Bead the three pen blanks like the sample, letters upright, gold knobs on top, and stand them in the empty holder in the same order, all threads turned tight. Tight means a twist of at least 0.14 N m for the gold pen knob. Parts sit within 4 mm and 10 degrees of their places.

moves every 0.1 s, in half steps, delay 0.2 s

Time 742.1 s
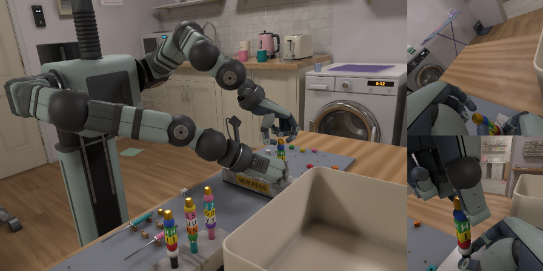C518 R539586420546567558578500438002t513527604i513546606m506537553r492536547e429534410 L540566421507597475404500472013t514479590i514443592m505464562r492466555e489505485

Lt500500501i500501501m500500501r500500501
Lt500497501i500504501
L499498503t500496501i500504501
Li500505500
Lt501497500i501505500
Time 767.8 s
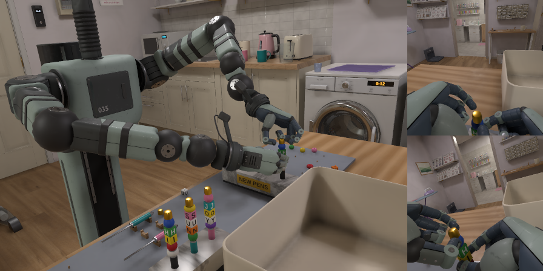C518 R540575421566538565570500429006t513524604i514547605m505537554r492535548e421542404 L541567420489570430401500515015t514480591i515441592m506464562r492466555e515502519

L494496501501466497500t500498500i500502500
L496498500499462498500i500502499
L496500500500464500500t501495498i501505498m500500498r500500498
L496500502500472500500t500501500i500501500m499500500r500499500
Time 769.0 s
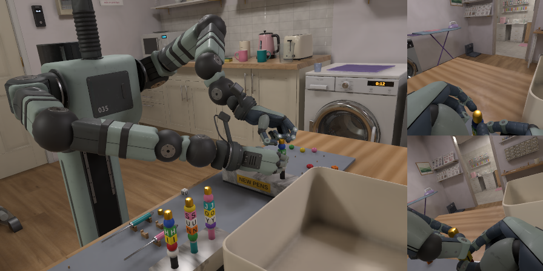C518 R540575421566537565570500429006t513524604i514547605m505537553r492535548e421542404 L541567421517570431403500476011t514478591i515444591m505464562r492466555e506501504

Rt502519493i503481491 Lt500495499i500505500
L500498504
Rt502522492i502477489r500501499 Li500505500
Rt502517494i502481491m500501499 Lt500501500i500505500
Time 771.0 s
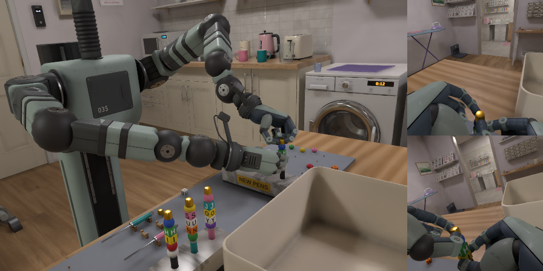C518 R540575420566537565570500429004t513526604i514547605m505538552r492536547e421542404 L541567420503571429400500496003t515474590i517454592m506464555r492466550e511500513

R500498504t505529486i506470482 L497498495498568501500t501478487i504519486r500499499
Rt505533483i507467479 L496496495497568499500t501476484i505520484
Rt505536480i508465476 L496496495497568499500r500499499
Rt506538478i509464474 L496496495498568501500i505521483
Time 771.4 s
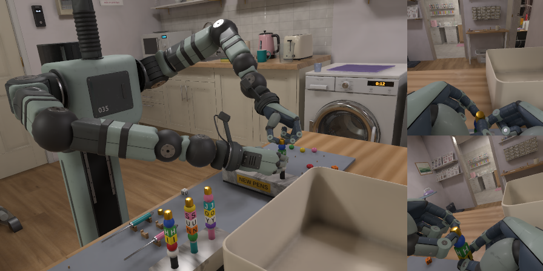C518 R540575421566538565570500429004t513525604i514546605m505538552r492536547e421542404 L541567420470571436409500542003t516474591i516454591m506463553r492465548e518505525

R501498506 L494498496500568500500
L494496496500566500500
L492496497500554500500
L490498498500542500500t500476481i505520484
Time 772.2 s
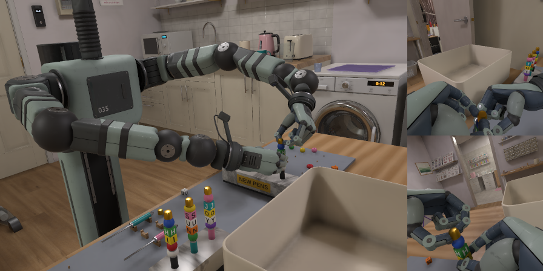C518 R540575421566537565570500429004t514525604i514545605m505538552r492536547e421542404 L541567420434571476467501594003t518474592i516454591m506463553r492464547e518523512

L491498500501500502500i500499500
Lt501501500
Lt501501500i500499500
L496498500t501503500i499497500
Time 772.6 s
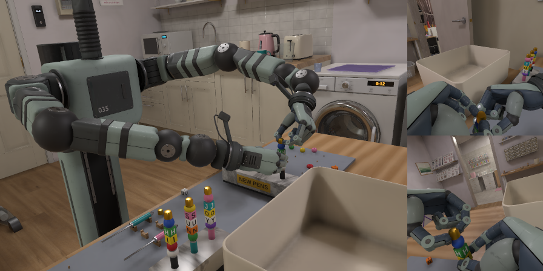C518 R540575421566537565570500429004t513525604i514545605m505538552r492536547e421542404 L541566420434571476468501595005t517476593i516454591m506463553r492464547e518523512

Rt505536480i507467477 Lt500505499i499492500m500501503r500501502
Rt504529486i506473484m500500499 Lt498507498i499489500m500500505r500502505
Rt503522492i504480490r500501499 Lt497505499i499490500m500500506r500502506
Rt503518493i503483492r500500499 Lt497501498m500500505r500501505
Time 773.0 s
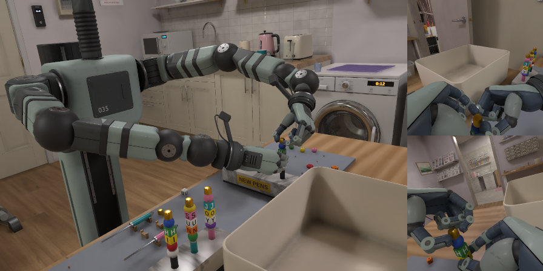C518 R540575421566537565570500429003t513526604i514545605m505538552r492536547e421542404 L540566420433571477468500595009t518479593i515450591m506463553r492464547e518523512

Lt498499499m500500505r500500504
Rm500500501 Lt499498499
R496498500 L497498504
L499498503500496500500
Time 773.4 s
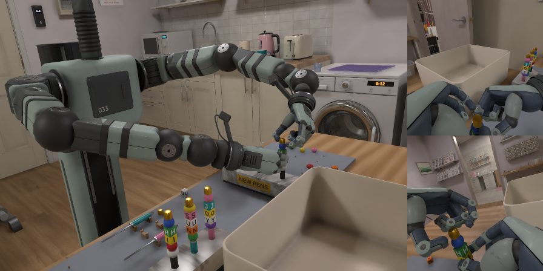C518 R540575421566538565570500429004t513526604i514547605m505538552r492537546e421542404 L540566420433571477467500595018t515482590i514441591m506463560r492466554e518523511

L500494504500478500500
L498492505500458500500
L496492506500438500500
L495496507502422499500
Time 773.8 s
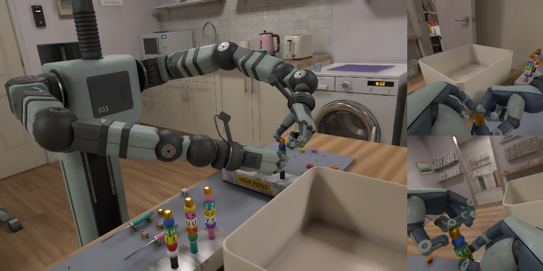C518 R540576421566537565570500429004t513526603i514547605m505538553r492537546e421542404 L541567420435570472461500592017t514481590i514440591m506463562r492466555e519520514

L493498508502412499500
L492500506502402499500e482456500
L493502503501396497500t500499500i500501500e472466456
L492502502501410497500t500498500i500502500
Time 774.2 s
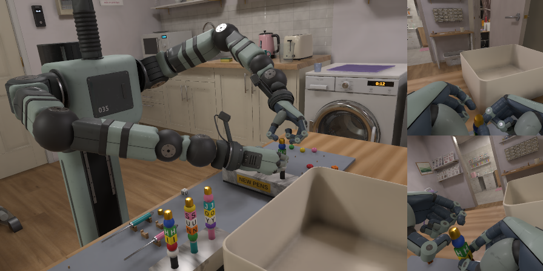C518 R540575421566538565570500429004t513526603i514547605m505538553r492537546e421542404 L541566421457570443420499559017t514481590i514440591m506463562r492466555e519507526

L492502502501432497500t500490498i501509497m500500499r500500499
L496502500501460497500t500498500i500502500m499500500r500500501
Lt500493498i501506498m500500499r500500499
L498500501t500503501i500497502m500500501r500500501
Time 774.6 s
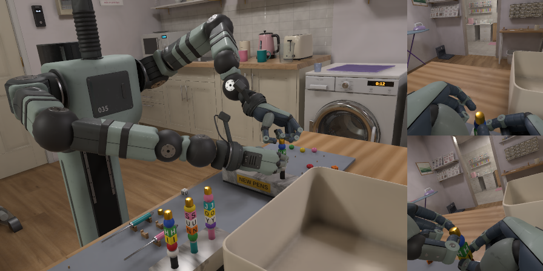C518 R540575421566537565570500429004t513526603i514547605m505538553r492537546e421542404 L541566421500570429400499500013t514479590i514443591m506463562r492466555e512501515

hold
hold
hold
Li499500500
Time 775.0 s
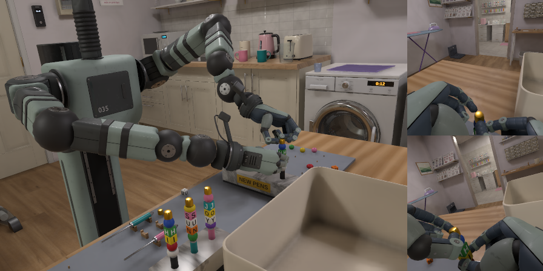C518 R540576421566538565570500429004t513526603i514547605m505538553r492537546e421542404 L542566421505571429400500493010t514476590i515444591m505463562r492466555e511500512

Lt500497500i500504500
L498496501t500495500i500505500
Li500505500
Li500505500
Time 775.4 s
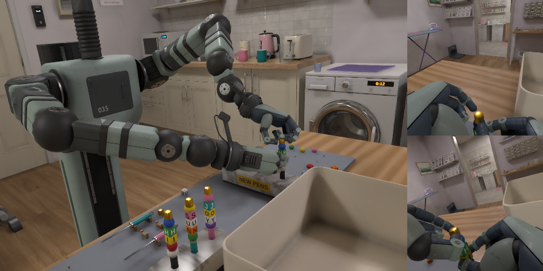C518 R540575421566537565570500429004t513526603i514547605m505538553r492537546e421542404 L542566421505571429400500493012t514478590i514444592m505463562r492466556e511500512

Lt500503500i501505500
Li501505500
L498498501500508500500i501505500
L498498501500522500500t500501500i500501499
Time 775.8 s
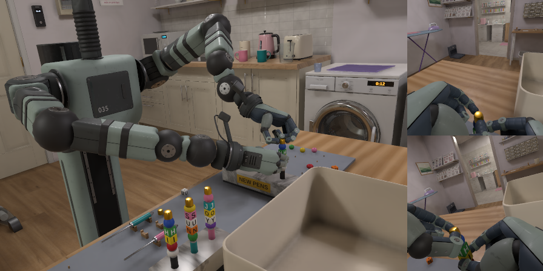C518 R540575421566537565570500429004t513526603i514547605m505538553r492537546e421542404 L541566421505571429400500493005t514474590i515450592m505463562r492466556e511500512

L500500500500538500500t501491497i501508495m500500499r500500499
L500498500498548501500t502481491i503515488m500500497r500500497
L500498500498554501500t503477487i505519484
Rt504519494i504479490r500500501 L498498496498558501500m500500497
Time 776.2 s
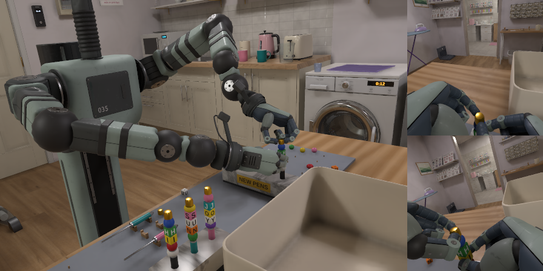C518 R540575421566537565570500429004t512526603i514547605m505538553r492537546e421542404 L541566420494571430400500508005t514476590i516453591m505463562r492466556e513501517

R499498503t504523491i505475487 L497496495500558500500t502477485i505521484m500500497r500500498
R500498504t505527489i506472484 L496496495500558500500t502477485r500500498
Rt505531485i507469481 L496496495498556501500m500500497r500500498
Rt505535482i508467478 L495496498498556501500t501477484r500500498
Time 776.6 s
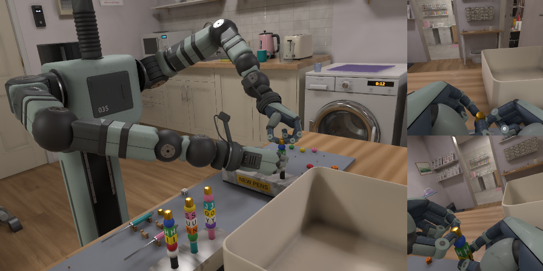C518 R540575421566538565570500429004t513525604i514546605m505538553r492537546e421542404 L541566420467571438412500547003t516474591i516453591m506463559r492466553e518505525

Rt506538478i509465474 L494496496498558501500
Rt506539478 L494496496498558501500t501477482m500500498r500500498
Ri508466475 L494496496500552500500
L494496496500544500500
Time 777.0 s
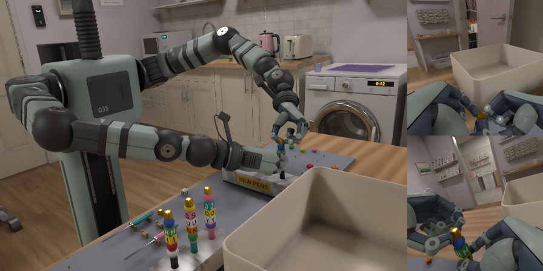C518 R540575420566538565570500429004t513525604i514545605m505538553r492537547e421542404 L541566420445571456438500578003t517474592i516454591m506463556r492466550e520512522

L492496497500532500500m500499498r500499498
R500500504 L491498500500516500500
Lt500487493i502511494m500500499r500500499
L494498501t500501500i500501500m500501501r500501501
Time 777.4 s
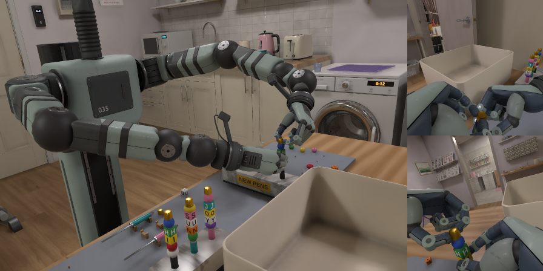C518 R540575421566537565570500429004t514524604i514544605m505538553r492537547e421542404 L541566420434571475466501594003t517474592i516454591m506463554r492466549e519522513

Li500499500
L493498499t500501500
Lt500501500
Li500499500
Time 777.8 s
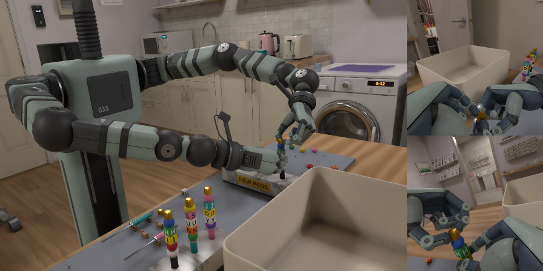C518 R540575421566537565570500429004t513524604i514544605m505538553r492537547e421542404 L541566421433571477468501595004t516475592i516454591m506463554r492466548e518523512

Lt500505499i499495500m500500501r500500501
Lt499507499i498489500m500500504r500500504
Rt504534483i506471482 Lt498509499i498488500m500500505r500500505
Rt503527489i504478488m500500499r500500499 Lt498503499i499492500m500500505r500500505
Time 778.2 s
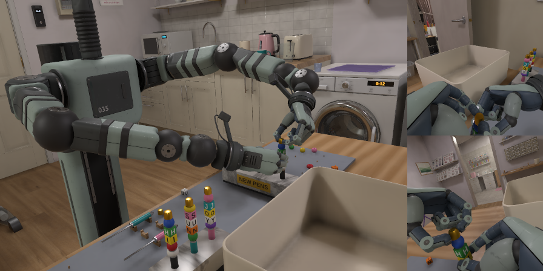C518 R540575421566537565570500429004t513525604i514545605m505538553r492537547e421542404 L540566420433571477468501595007t516477592i515452591m506463554r492466549e518523512

Rt502520493i503484493 Lt499499499m500500504
Rt503519493 Lm500500503r500500502
Ri503483492
R496498500 L499498503
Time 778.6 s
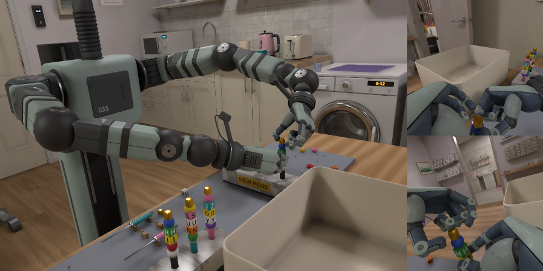C518 R540576421566538565570500429004t513525604i514546605m505538552r492537546e421542404 L540566420433571477468500595019t514483591i514440591m506463560r492466554e518523511

L499496503500488500500
L497494504500466500500
L496492506500444500500
Rt502517494i503481491m500500501r500500501 L495494509500426500500
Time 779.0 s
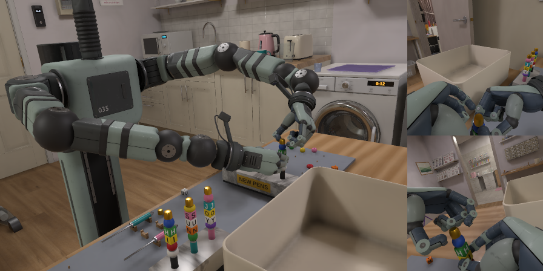C518 R540576421566537565570500429004t513526603i514547606m505538552r492537546e421542404 L541566420434571475464500593017t514482590i514440591m506463562r492466555e519521513

L495496509502416499500e496446546
L495500507502406499500
L491502504502396499500m500500501
L490504503501402497500t500497500i500503500
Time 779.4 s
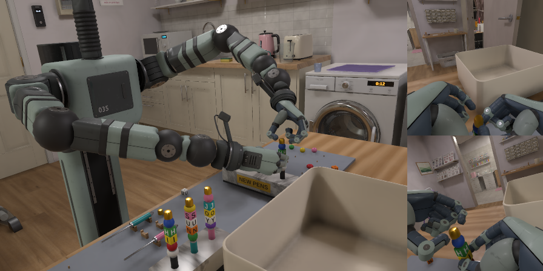C518 R540575421566538565570500429004t513526603i515547606m505538552r492537546e421542404 L541565421454570446423499564017t514482590i514440591m506463562r492466555e519507526

L491502500501422497500i501503499m499500500
L496502500501450497500t501489497i502511496m500500498r500500498
Lt500498500i500501500m499500500r500500501
L498500501500494500500t500495498i500505499m500500499r500500499
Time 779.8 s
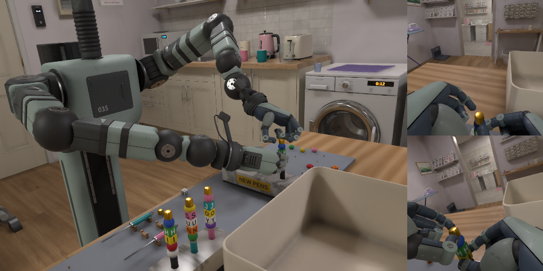C518 R540576421566537565570500429004t513526603i515547606m505538553r492537547e421542404 L541566421498570429400499503014t514480590i514442591m505463562r492466555e512500516

Rt503518494 Lt500504502i499496503m500500501r500500501
Lt500503501
hold
hold
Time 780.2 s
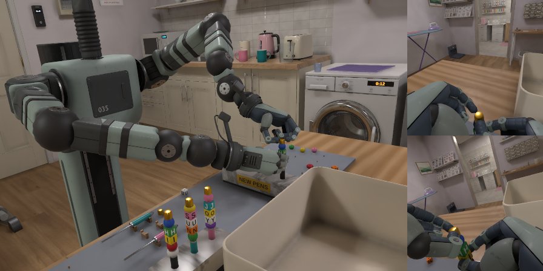C518 R540576421566538565570500429004t513526603i515547606m505538553r492537547e421542404 L541566421505570429400500493007t515475589i515447590m505463561r492466555e510500512

Li500499500
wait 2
Lt500498500i500503500
Lt500495500i500505500
L498498501i501505500
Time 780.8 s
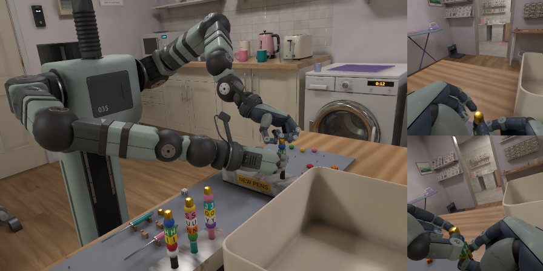C518 R540576421566538565570500429004t513526604i515547606m505538553r492537547e421542404 L541566421505570429400500493012t514478590i514443592m505463562r492466555e510500512

Li501505500
Lt500498500i501505500
Lt500503500i501505500
R496498502 Lt500504500i500505500
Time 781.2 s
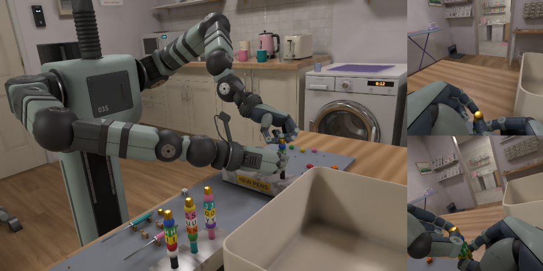C518 R540576421566537565570500429004t513526604i515547606m505538553r492537547e421542404 L541566421505570429400500493005t515474591i515449592m505463562r492466555e510500511

Lt501496498i501505497
Rt504518494 Lt501488495i502510493m500500498r500500498
Lt501485494i502511492m500500497
Lr500500497
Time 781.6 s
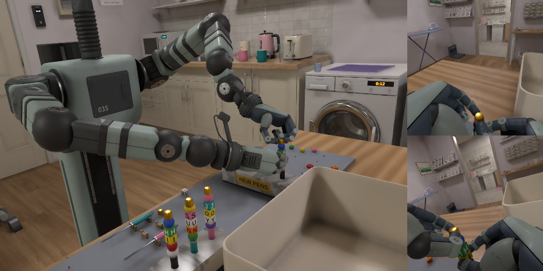C518 R540576421566537565570500429004t513526604i515547606m505538553r492537547e421542404 L541566421505570429400500493004t515475590i516453592m505463562r492466555e510500512

Lt502486494i500513492m500500497
Lt502487494i501512493m500500497r500500498
Lt502489495i501511494r500500498
L498498501500504500500m500500497r500500498
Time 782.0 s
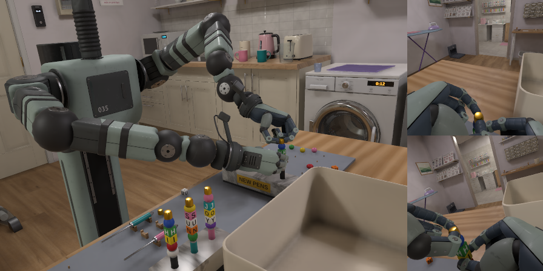C518 R540576421566538565570500429004t514526604i515547606m505538553r492537547e421542404 L541566421505570429400500493002t514473590i516453592m505463558r492466552e510500512

L498500501500516500500r500500498
L500500500500532500500m500500498r500500498
L500500500500544500500m500500498r500499498
R500496504 L499498498500552500500t502486493i503513492
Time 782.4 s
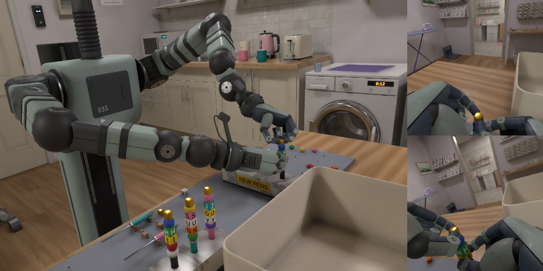C518 R540576421566537565570500429004t514526604i515547606m505538553r492537547e421542404 L541566420499570429400500501003t514473591i515453592m505463555r492466550e511500513

L498498496498556501500t502484491i503515490m500499498r500499499
Rt504523491i503478489 L498498496498558501500t502483490i504515489r500499499
Rt504527489i504474486 L498498496498558501500t502480488i504517487
Rt504531485i505471483 L496498495500558500500t502478486i505519486r500499499
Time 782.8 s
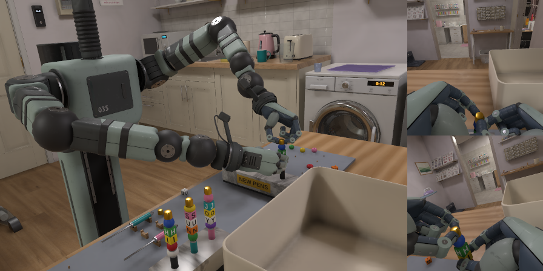C518 R540576420566538565570500429004t514525604i515546605m505538553r492537547e421542404 L541566420473570434407500538003t515474591i516453592m505463553r492465548e516502523

R499498507t505534482i507469480 L494496496500558500500t502476483i505520484
Rt505538479i508467477 L495496498498556501500
Rt506539477i509466475 L495496498498558501500i505520485
R501498506 L492496497500556500500
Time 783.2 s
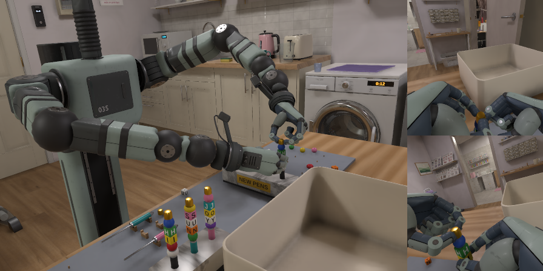C518 R540575420566538565570500428004t514525604i514545605m505538553r492537547e421542404 L541566420449571451431500572003t518474592i516454591m505462553r492464547e519508524

Ri508466476 L492496497500548500500
L490496498501538502500
L490498498501522502500
Lt499482488i503514491
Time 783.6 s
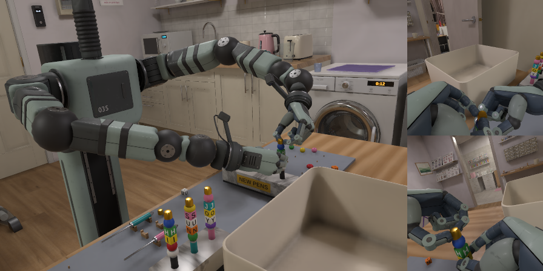C518 R540575420566538565570500429004t514525604i514545605m505538553r492537547e421542404 L541566420435571472461501592002t519473592i516454591m505462553r492464547e519518515

L491498500t499494497i501505498
Lt500501500i500499500
L493498499
L493498499t501501500i500499500
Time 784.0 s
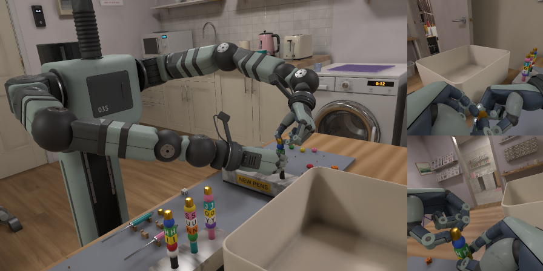C518 R540575420566538565570500429004t514525604i514545605m505538553r492537547e421542404 L540566420433571477467501595003t518473592i516454591m505462553r492464547e518522511

Lt501501500i500499500
Lt501503500i500497500
Rt504531484i507470481 Lt499506499i499492500m500501503r500501503
Rt503524490i505476487m500500499r500500499 Lt497507500i499490500m500501506r500501504
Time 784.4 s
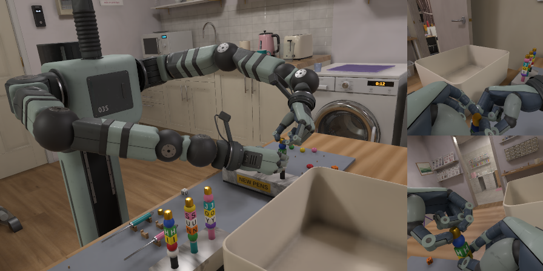C518 R540575421566537565570500429003t514527604i514546605m505538553r492537547e421542404 L540566420433571477468500595006t519475592i516452591m505462553r492464547e518523511

Rt502517494i503482492 Lt496504499i499491500m500501507r500501504
Lm500500506r500501505
Lm500500504r500501504
Lt499500499r500501504
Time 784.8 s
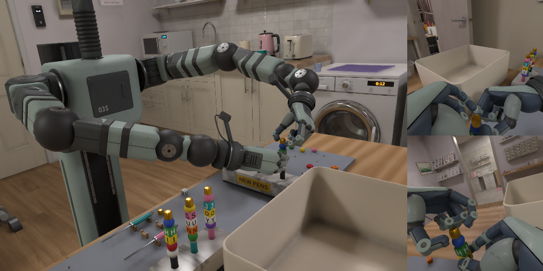C518 R540575421566538565570500429004t513526604i514547606m505538552r492537546e421542405 L540566420433571477467500595016t516481591i514442591m505464559r492465551e518522511

R496498500 L497498504m500500502
L499498503500496500500t499500500m500500501
L499496503500476500500
L498492505500454500500
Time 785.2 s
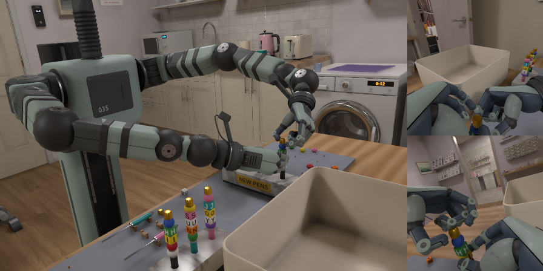C518 R540576421566538565570500429004t514526604i515547606m505538552r492537546e421542404 L540566420433571477467500594017t515481590i514440591m505464562r492466555e518522511

L495490509500436500500
L495494509502422499500e497442555
L495498507501410497500
L493502503502400499500
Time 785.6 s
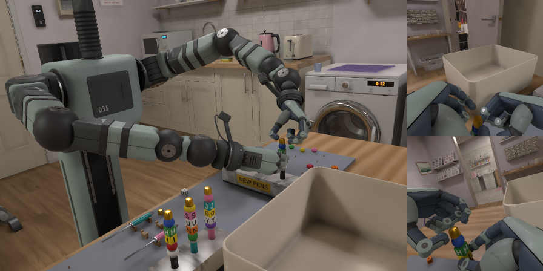C518 R540575421566538565570500429004t514526604i515547606m505538552r492537546e421542404 L541565420445570454435500576017t514481591i514440591m505464562r492466556e519512521

L491504504502398499500t500498500i500502501
L492502502501412497500t500497499i500502500
L493502499500434496500t501489496i501510496m500500498r500500498
L496502500499464498500t500498500i500501500m499500500r499500500
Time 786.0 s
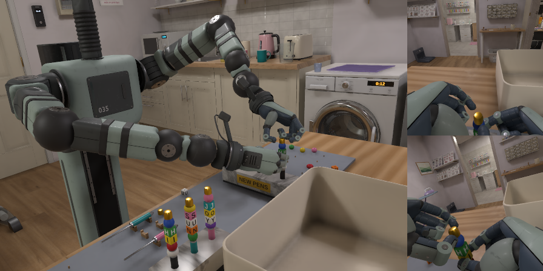C518 R540575421566538565570500429004t514526604i515547606m505538552r492537546e421542404 L541566421488570430401499516016t514481591i514441592m505464562r492466556e515501522

L498502501500486500500t500493498i501507497m500500499r500500499
L499500503t499504502i499497502m500500501r500500501
Lt500503501
Li499496502
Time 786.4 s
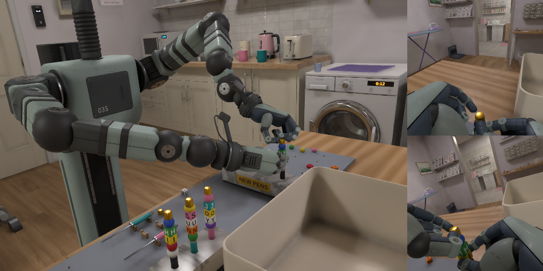C518 R540576421566537565570500429004t514526604i515547606m505538552r492537546e421542404 L541566421505570429400500493006t514474589i515447590m505464561r491466555e510499512

L497498499
Lt500499500i500501500
Lt500496500i500505500
Lt500495500
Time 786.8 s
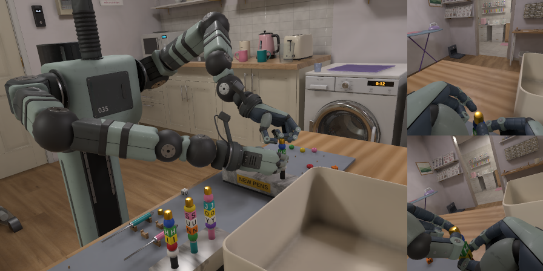C518 R540576421566537565570500429004t514526604i515547606m505538552r492537546e421542404 L541566421505570429400500493012t514478590i514443591m505464562r492466555e509499511

Li500505500
Li500505500
Rt503517494i502480491m500500501r500500501 Lt501500500i500505500
R496498502 Lt500504500i501505500
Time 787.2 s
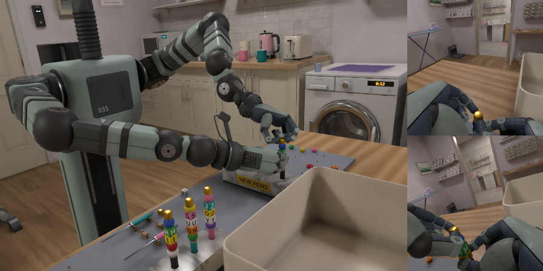C518 R540576421566538565570500429004t514526604i515547606m505538552r492537546e421542404 L541566421505570429400500493005t514473590i515448592m505464562r492466555e509499511

Lt501499498i501503498
Lt501489495i502509494m500500498r500500498
Lt501487494i502510493m500500497
L498496501t501490496i502508495r500500497
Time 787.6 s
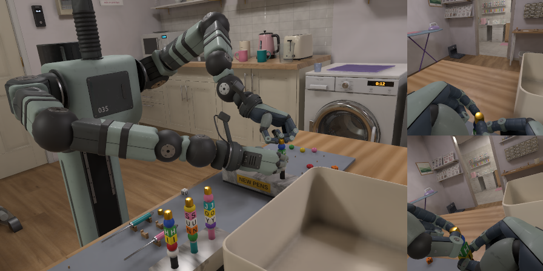C518 R540575421566537565570500429004t513526604i514547606m505538553r492537546e421542404 L541566421505570429400500493004t515475590i516452591m505464562r492466555e509499511

Lt501489495i502511494m500500497
Lm500500497r500500498
Lr500500498
L499498503500502500500
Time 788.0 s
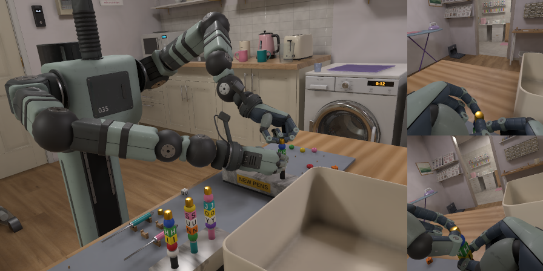C518 R540575421566537565570500429004t514526604i514547606m505538553r492537547e421542404 L541566421505570429400500493002t515473590i517453591m505464558r492466552e509499511

L499500503500514500500t502489495m500500497r500500498
L500500500500528500500
L500500500500542500500r500500498
L500498500500552500500t502486493i503513492m500499498r500499498
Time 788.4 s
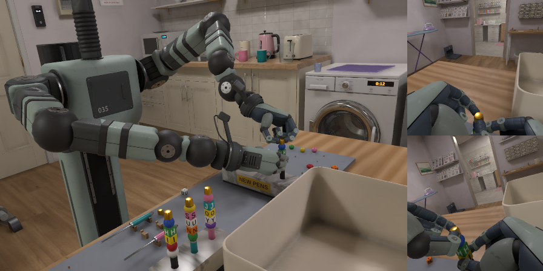C518 R540576421566537565570500429004t514526604i514547606m505538553r492537547e421542404 L541566420500570429400500500002t514473590i516453591m505463555r492466550e510499513

L499498498500556500500t502484492i503514492
R500498504 L498498496498558501500t502482490i504515490
Rt503522492i504477488 L498498496498558501500t502481488i504516489r500499499
Rt503526489i505474485 L496496497500558500500t501479486i504518487
